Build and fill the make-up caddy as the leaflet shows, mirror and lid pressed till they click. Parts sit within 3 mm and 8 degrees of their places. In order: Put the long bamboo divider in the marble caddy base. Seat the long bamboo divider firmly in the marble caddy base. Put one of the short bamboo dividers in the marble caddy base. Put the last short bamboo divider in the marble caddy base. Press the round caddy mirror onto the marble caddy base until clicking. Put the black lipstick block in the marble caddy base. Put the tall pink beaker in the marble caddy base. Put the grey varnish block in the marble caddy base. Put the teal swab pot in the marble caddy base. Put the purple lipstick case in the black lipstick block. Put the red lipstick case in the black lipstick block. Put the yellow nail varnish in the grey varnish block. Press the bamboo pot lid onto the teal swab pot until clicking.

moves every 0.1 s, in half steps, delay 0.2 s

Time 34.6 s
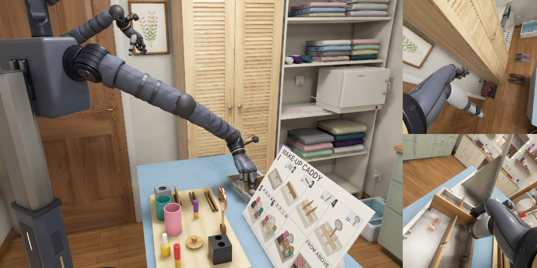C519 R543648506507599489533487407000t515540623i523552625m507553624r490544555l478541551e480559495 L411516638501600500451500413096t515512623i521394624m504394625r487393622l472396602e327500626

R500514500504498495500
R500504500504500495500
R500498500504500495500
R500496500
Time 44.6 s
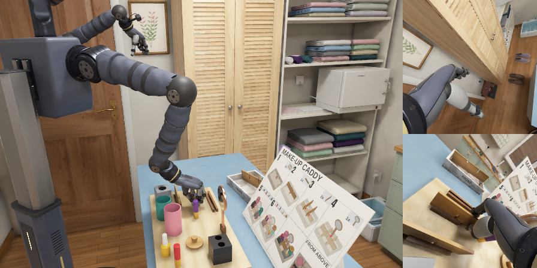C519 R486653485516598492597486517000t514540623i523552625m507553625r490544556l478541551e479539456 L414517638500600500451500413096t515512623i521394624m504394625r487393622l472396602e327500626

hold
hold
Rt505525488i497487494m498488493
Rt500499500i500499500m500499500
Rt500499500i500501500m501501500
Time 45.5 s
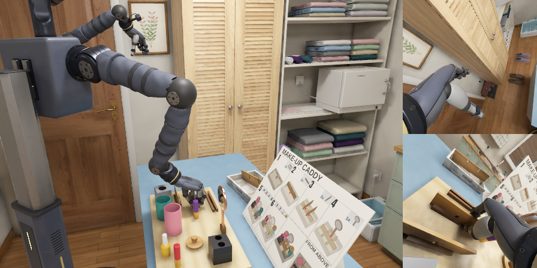C519 R486654485516598492598485516004t514536623i523555626m506556625r490544556l478541551e479540457 L414517638500600500451500413096t515512623i521394624m504394625r487393622l472396602e327500626

Rt501495501i500507500r500498504l501498505
Rt501498501r500499507l501499503
Rr500500505l500500502
Ri501500500r500499504l500501503
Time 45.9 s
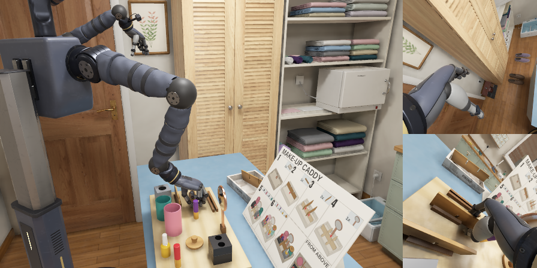C519 R486654485516598492598485516019t515530624i523564625m506563625r490541559l479539554e479540457 L414517638500600500451500413096t515512623i521394624m504394625r487393622l472396602e327500626

Rr500500502
R500498500r500500502l500500504
R500482500r499500503l500500502
R500462500r500500502
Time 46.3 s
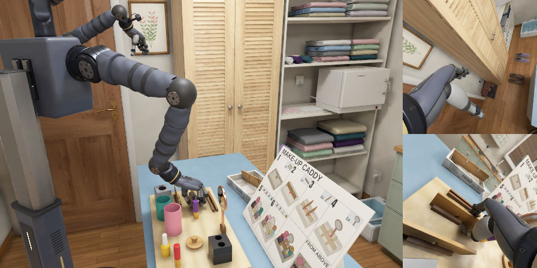C519 R486654485516598492598485516020t515529624i524564625m506564625r490540564l478540558e479540457 L414517638500600500451500413096t515512623i521394624m504394625r487393622l472396602e327500626

R499446498
R501438502t500499500i500501500m500501500l501500500
R515446509r500500499
R536462520500498500500
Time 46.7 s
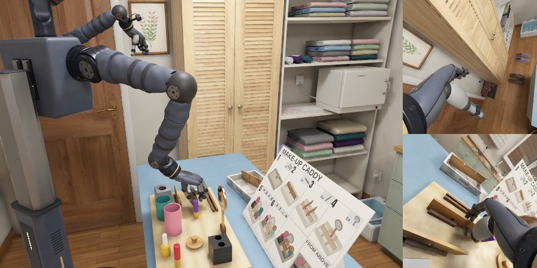C519 R486647485516598492598485516020t515529624i524564625m506564625r490540567l478540559e480534455 L414517638500600500451500413096t515512623i521394624m504394625r487393622l472396602e327500626

R566482534
R593496546500496500500
R607496553498492501500
R611488553497486502500
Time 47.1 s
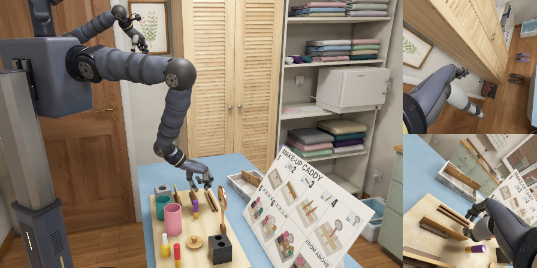C519 R494638490516598492597485517022t515528624i524565625m506565625r490540566l479540559e480526453 L413517638500600500451500413096t515512623i521394624m504394625r487393622l472396602e327500626

R611482553498484501500
R609480554498484501500
R607478553498486501500
R607478553498486501500
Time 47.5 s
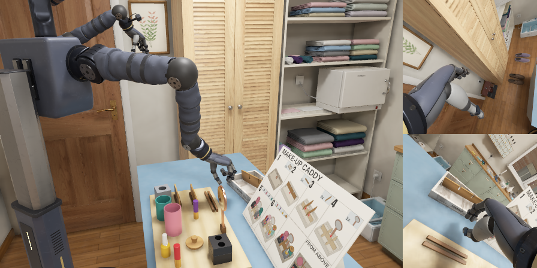C519 R521636503516598492595487527022t515528624i524565625m506565625r490540566l479540559e481526455 L414517638500600500451500413096t515512623i521394624m504394625r487393622l472396602e327500626

R599480549497486499500
R585488541499488498500
R554504525500492500500
R526516512
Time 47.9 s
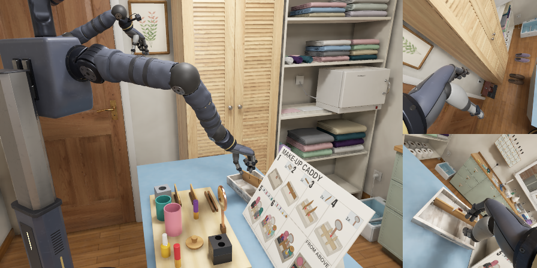C519 R541632513515598492592489536022t515528624i524565625m506565625r490540566l479540559e482530458 L414517638500600500451500413096t515512623i521394624m504394625r487393622l472396602e327500626

R509514504
R501506502499500498500
hold
hold
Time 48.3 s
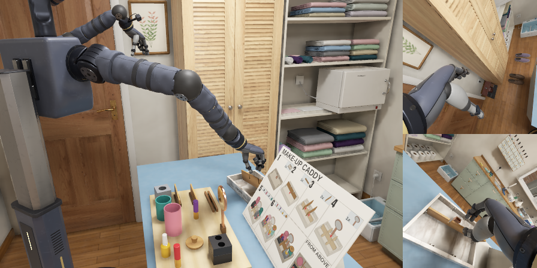C519 R549634517515599492591489540022t515528624i524565625m506565625r490540566l479540559e483535463 L414517638500600500451500413096t515512623i521394624m504394625r487393622l472396602e327500626

hold
hold
hold
R496512500
R493526500e503512512
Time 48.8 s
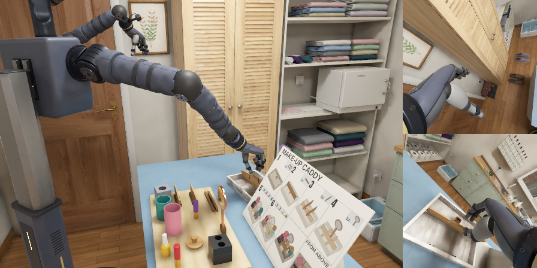C519 R549634517516598492591489540022t515528624i524565625m506565625r490540566l479540559e483536463 L414517638500600500451500413096t515512623i521394624m504394625r487393622l472396602e327500626

R496536500
R502536499t500504500i500496500m500496500
R501534497t500505500
R502524496t500505500i500495500m500496500
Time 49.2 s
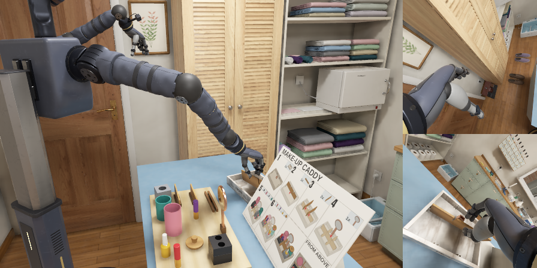C519 R548641517516598492591489540021t515529624i524564625m506565625r490540566l479540559e483540466 L414517638500600500451500413096t515512623i521394624m504394625r487393622l472396602e327500625

R501514497t500505500i500495500m500496500
Rt500504500i500495500m500496500
Rt500504500i500495500m500496500
Rt500504500i500495500m500495500
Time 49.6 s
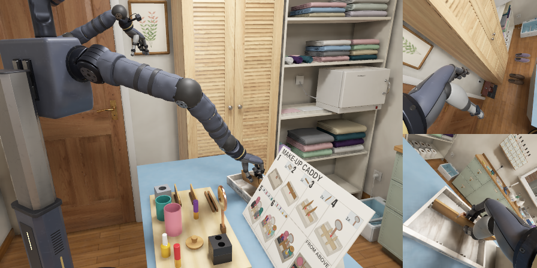C519 R549645516516598492591489540009t515535624i524558625m506559625r490540566l479540559e483542467 L414517638500600500451500413096t515512623i521394624m504394625r487393622l472396602e327500625

Rt500504500i500495500m500495500
Rt500501500i499499500m500495500
Rt500502499i499498499m500499500
R500500500t502521492i497490496m499492496r500500499l500500499
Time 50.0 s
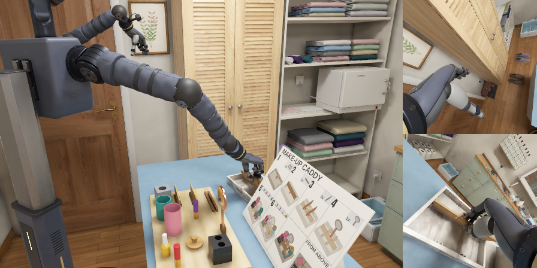C519 R549645517516598492591489540003t515537625i524555626m507554626r490540566l479540559e483542467 L414517638500600500451500413096t515512623i521394624m504394625r487393622l472396602e327500625

R500498500t505538479i496481491m498484490r500500497l500500497
R500484500t508548468i494475487m498478485
R500468500t508545469i495474486r500500497
R500462500t507544470i497473485m497478485r500500497l501500498
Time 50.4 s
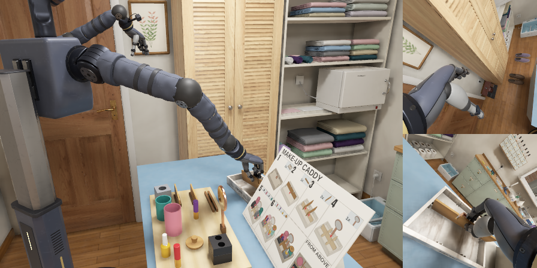C519 R549643517516598492591489540000t515541623i520555625m507554625r490540564l479540557e483541467 L414517638500600500451500413096t515512623i521394624m504394625r487393622l472396602e327500625

R500466500l501501498
R500480500t506543471r500500497l501501498
Ri494474486r500500497l500500498
hold
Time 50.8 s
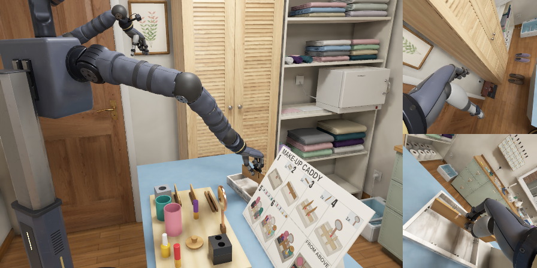C519 R549637517516598492591489540000t516541623i524554626m507554625r490540561l479540555e483537464 L414517638500600500451500413096t515512623i521394624m504394625r487393622l472396602e327500625

Rm497477484r500501497l500500498
hold
hold
R501504497513498501500r499501499l500501499
R501508497521494503500
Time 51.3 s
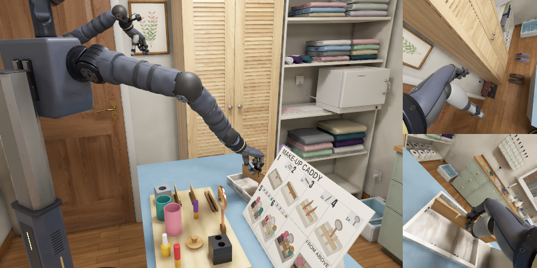C519 R549637517516598492591489540000t516541623i523554626m507554625r491541557l479540552e483537464 L414517638500600500451500413096t515512623i521394624m504394625r487393622l472396602e327500625

R500508496514496503500
Ri494474486r500501499l500501499
hold
hold
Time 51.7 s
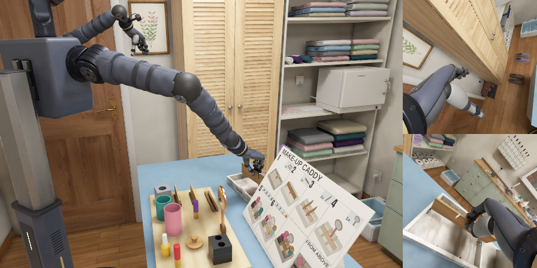C519 R549638517514599502590486541000t516541623i523554626m507554625r490542557l478541551e483537463 L414517637500600500451500413096t515512623i521394624m504394625r487393622l472396602e327500625

hold
hold
hold
R500504500500502500500
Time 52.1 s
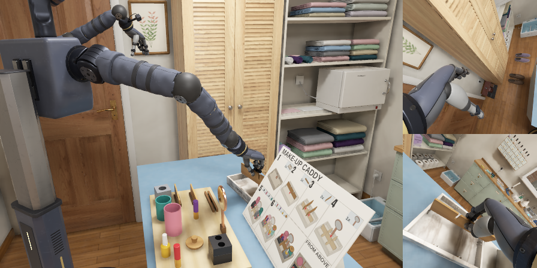C519 R549638517514599502590486541000t516541623i524554626m507554625r490542556l478542551e483537463 L414517638500600500451500413096t515512623i521394624m504394625r487393622l472396602e327500625

R500510500500506500500
R500514500
R498514501t505543472r500501500
R498510501
